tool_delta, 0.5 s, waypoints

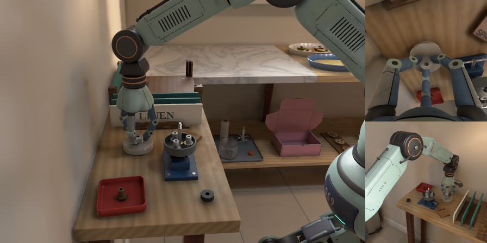R -115 416 693, 0 100 0, 79 0 -61, 21, tips 0 -19 146, 16 10 147, -16 9 146. Base. Camera 456, 1 47 88, 100 -1 0

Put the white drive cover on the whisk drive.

R500500431500500500485t500512495i485490491m513494493 B500500500
